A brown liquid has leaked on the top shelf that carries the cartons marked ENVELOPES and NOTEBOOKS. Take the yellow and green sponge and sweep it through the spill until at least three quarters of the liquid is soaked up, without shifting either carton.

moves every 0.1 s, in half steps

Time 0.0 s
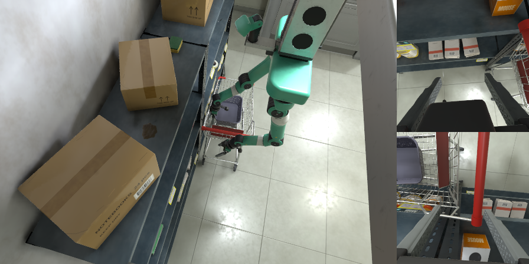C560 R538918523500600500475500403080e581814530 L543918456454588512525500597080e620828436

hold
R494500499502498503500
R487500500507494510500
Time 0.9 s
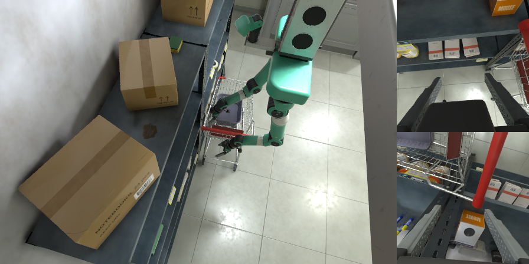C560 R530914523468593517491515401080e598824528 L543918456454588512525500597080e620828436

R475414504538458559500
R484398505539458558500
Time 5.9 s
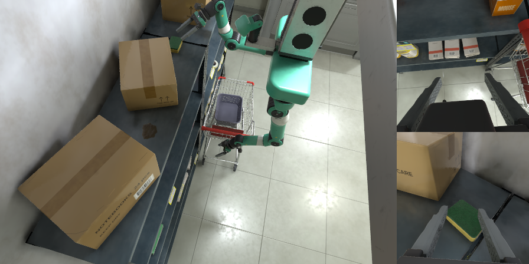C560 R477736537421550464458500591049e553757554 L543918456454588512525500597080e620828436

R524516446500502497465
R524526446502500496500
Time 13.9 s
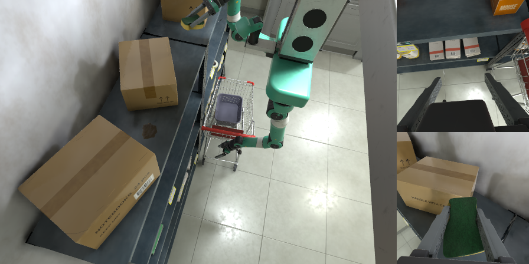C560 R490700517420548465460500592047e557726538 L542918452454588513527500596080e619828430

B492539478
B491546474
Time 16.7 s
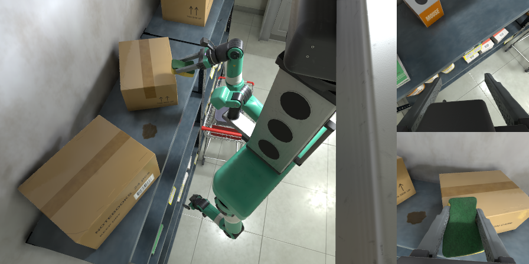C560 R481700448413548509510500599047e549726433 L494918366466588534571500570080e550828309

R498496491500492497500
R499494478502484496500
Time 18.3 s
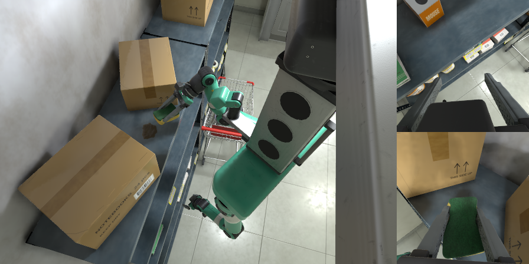C560 R463729402428559465456500590047e536744416 L494918366466588534571500570080e550828309

R463604511498518504500
R471590535500522503500
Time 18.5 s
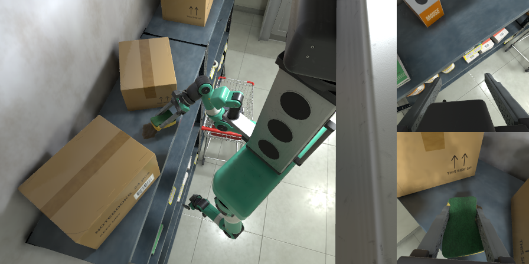C560 R460739402426558468460500592047e535753414 L494918366466588534571500570080e550828309

R480574543502522499500
R482560542502518496500
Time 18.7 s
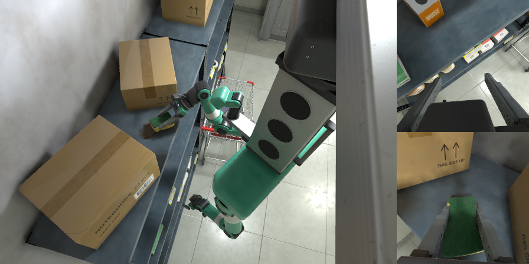C560 R458745406423558473466500594047e535760415 L494918366466588534571500570080e550828309

R477546525501512494500
R469532509501506494500
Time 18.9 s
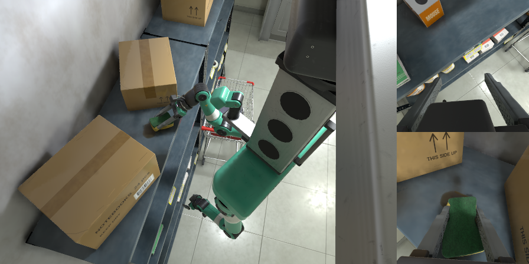C560 R456750409423559476470500596047e535762415 L494918366466588534571500570080e550828309

R460518493
R452508487
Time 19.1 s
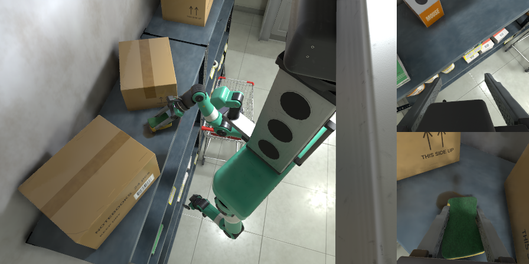C560 R453752409424560477471500596048e535761414 L494918366466588534571500570080e550828309

R447504483
R445504484
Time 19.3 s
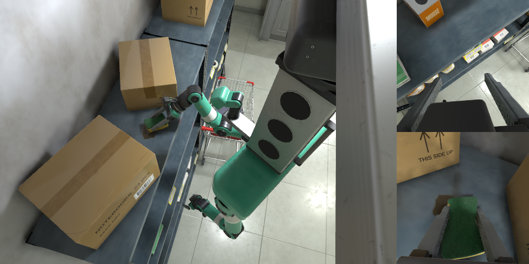C560 R449752407424561477471501596048e534758412 L494918366466588534571500570080e550828309

R444502483
R445502481
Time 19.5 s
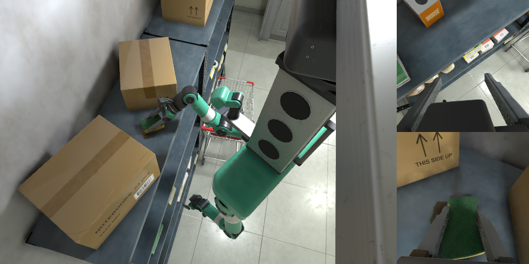C560 R444752406424561477471501596048e534755411 L494918366466588534571500570080e550828309

R452502474
R465502464
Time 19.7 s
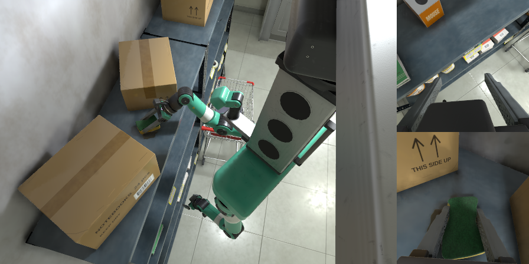C560 R440752404424561477471501596048e533750409 L494918366466588534571500570080e550828309

R483502455
R499502450
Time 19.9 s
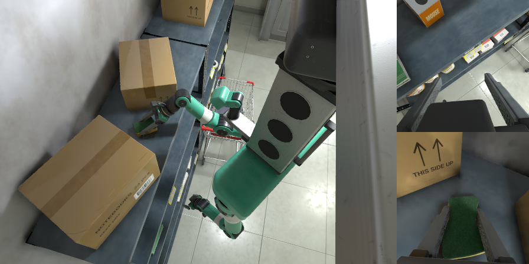C560 R438752401424561477471500596048e533748407 L494918366466588534571500570080e550828309

R520502454
R536504465
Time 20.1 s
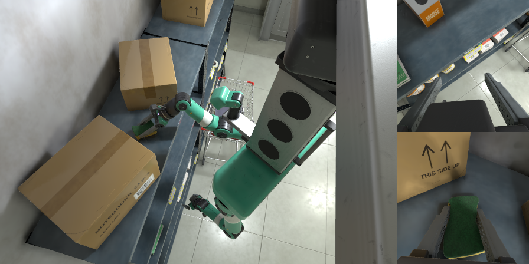C560 R439752397424561477471500596047e532751404 L494918366466588534571500570080e550828309

R548504483
R553504500
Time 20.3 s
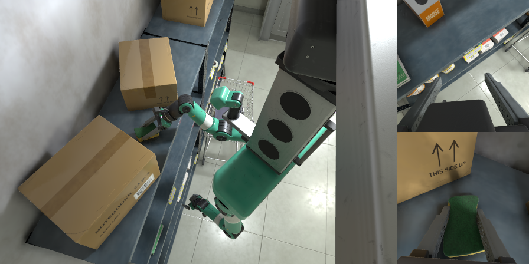C560 R442752395423560477472500596048e532756403 L494918366466588534571500570080e550828309

R555504506
R551504501500496497500
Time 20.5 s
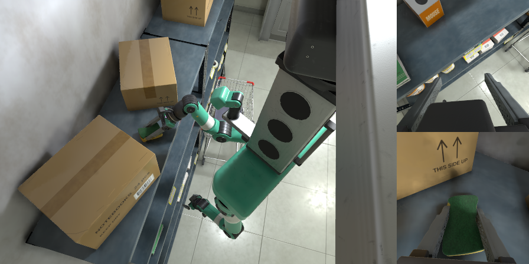C560 R447752395423560477472500596048e533759404 L494918366466588534571500570080e550828309

R537504482500492497500
R521504461500486497500
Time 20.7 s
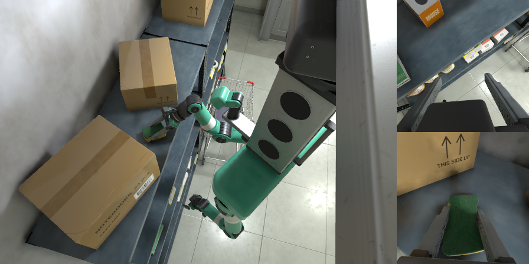C560 R450752395424560476470500596048e533762405 L494918366466588534571500570080e550828309

R506504445500484497500
R498502441499482498500
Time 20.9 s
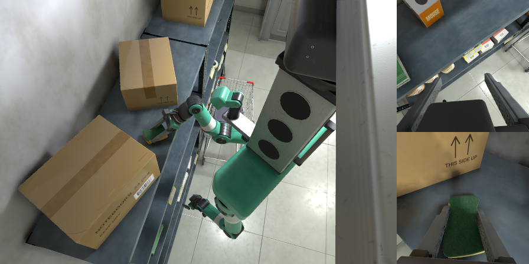C560 R451752391425561473466500594048e533762403 L494918366466588534571500570080e550828309

R493502445499484498500
R493502452500486500500
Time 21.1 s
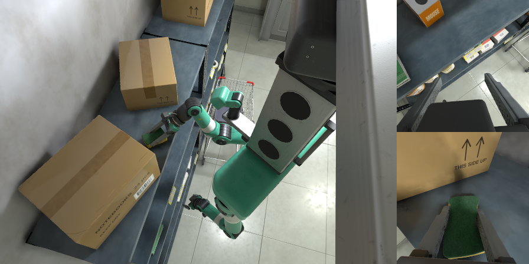C560 R450752386426561470462500592048e532761402 L494918366466588534571500570080e550828309

R494502462500490500500
R495502471500492500500
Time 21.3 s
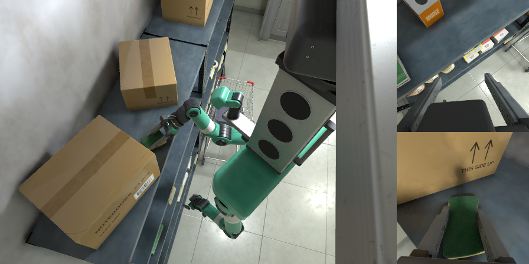C560 R450752383427561468459500591048e532760400 L494918366466588534571500570080e550828309

R498502481
hold
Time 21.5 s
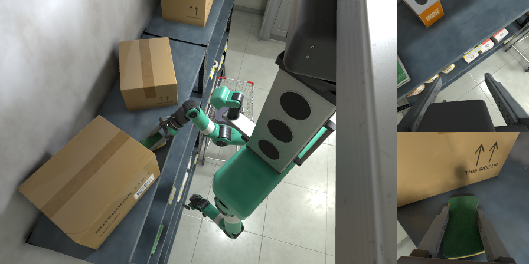C560 R449752381428561466458500591048e532760399 L494918366466588534571500570080e550828309

hold
hold
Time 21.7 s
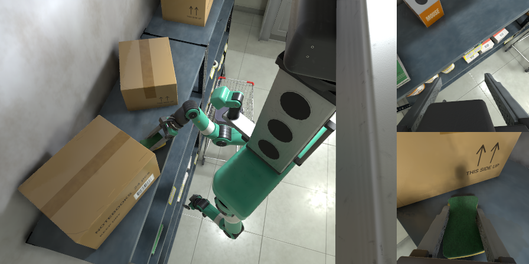C560 R450752381428561466457500590048e532760399 L494918366466588534571500570080e550828309

R500504497500500500533
hold
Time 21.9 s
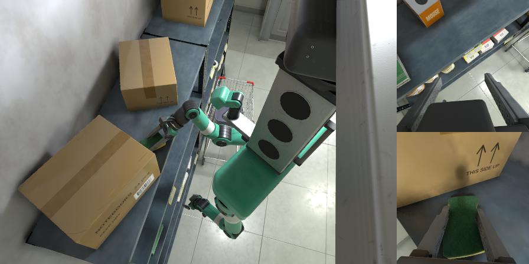C560 R450752381428560466457500590048e532760399 L494918366466588534571500570080e550828309

hold
hold
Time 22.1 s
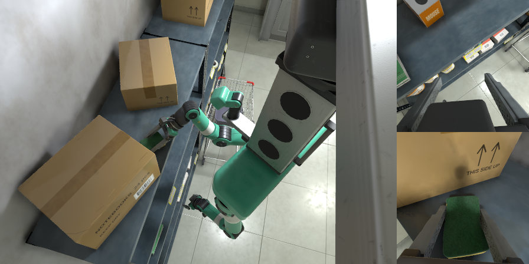C560 R450752381428561466457500590067e532760399 L494918366466588534571500570080e550828309

R500500500
hold
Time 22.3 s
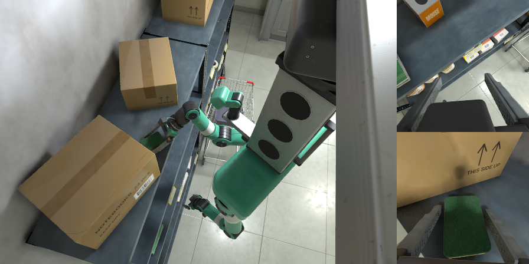C560 R450752381428561466457500590080e532760399 L494918366466588534571500570080e550828309

R501496502
R504482502
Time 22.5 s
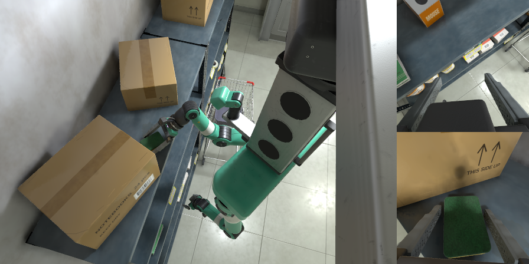C560 R450752381428561466457500590080e532760399 L494918366466588534571500570080e550828309

R508464504497500502500
R513436507496498505500
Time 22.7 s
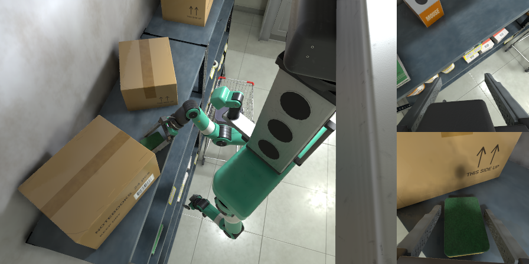C560 R450750381428560466457500590080e532759399 L494918366466588534571500570080e550828309

R523418513495498506500
R537412522496492505500
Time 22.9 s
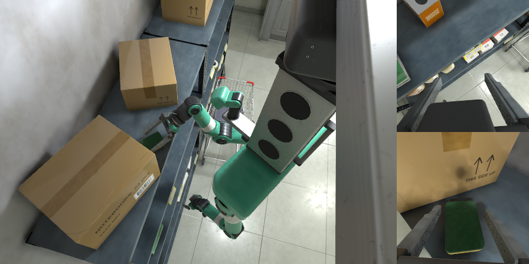C560 R452743382427558465457500590080e532755401 L494918366466588534571500570080e550828309

R552420531498488504500
R563430540500482503500
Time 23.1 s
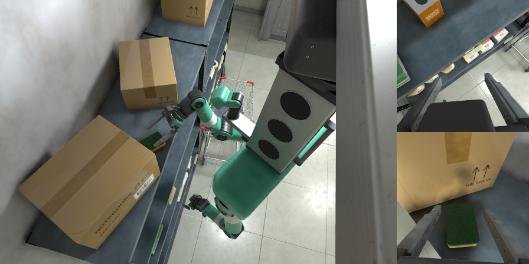C560 R455736384427557462454501589080e532751404 L494918366466588534571500570080e550828309

R567438542500480500500
R561450537500480500500
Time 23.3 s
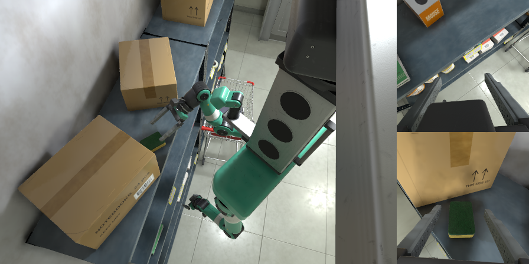C560 R461731388429557458450500586080e533747408 L494918366466588534571500570080e550828309

R549464531500484497500
R529480518
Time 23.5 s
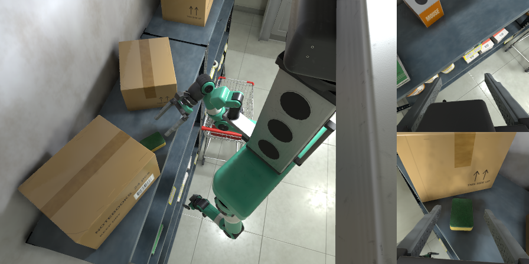C560 R466727391431557455445500584080e535744412 L494918366466588534571500570080e550828309

R515490509
R504498502500498500500
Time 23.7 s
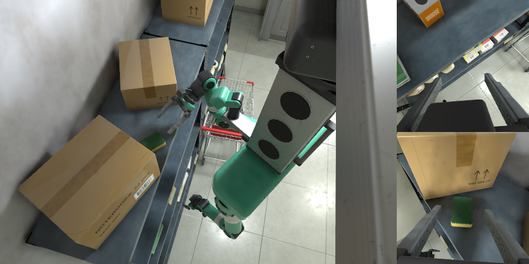C560 R467726392432557454444500583080e535743414 L494918366466588534571500570080e550828309

hold
hold
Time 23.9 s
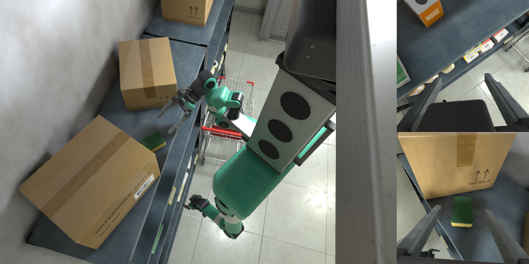C560 R468726392433557453443500582080e535743414 L494918366466588534571500570080e550828309

hold
hold
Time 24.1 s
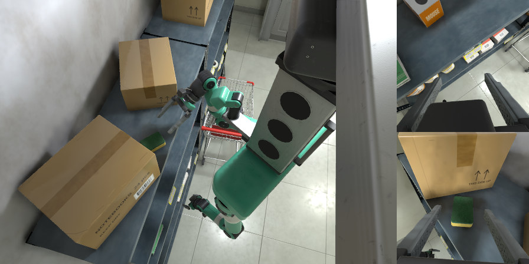C560 R468726392433557453443500582080e535743414 L494918366466588534571500570080e550828309

hold
hold
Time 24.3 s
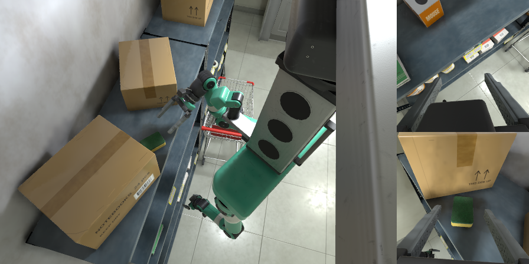C560 R468726392433557453443500582080e535743414 L494918366466588534571500570080e550828309

hold
hold
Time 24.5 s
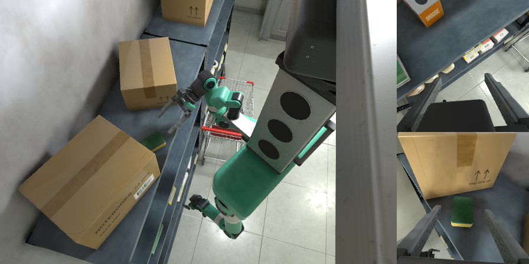C560 R468726392433557453443500582080e535743414 L494918366466588534571500570080e550828309

hold
hold
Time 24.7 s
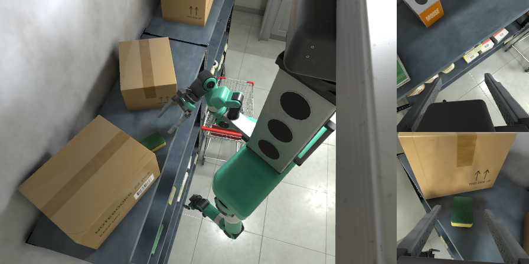C560 R468726392433557453443500582080e535743414 L494918366466588534571500570080e550828309

hold
hold
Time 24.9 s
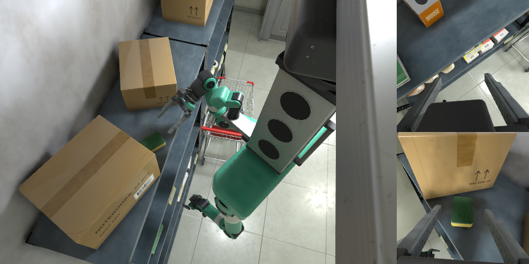C560 R468726392433557453443500582080e535743414 L494918366466588534571500570080e550828309

hold
hold
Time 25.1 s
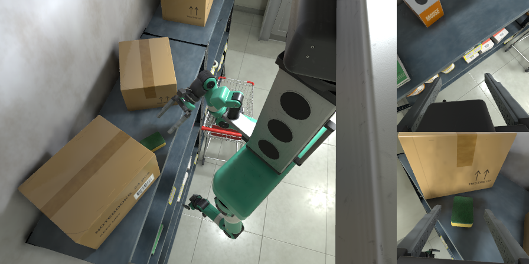C560 R468726392433557453443500582080e535743414 L494918366466588534571500570080e550828309

done
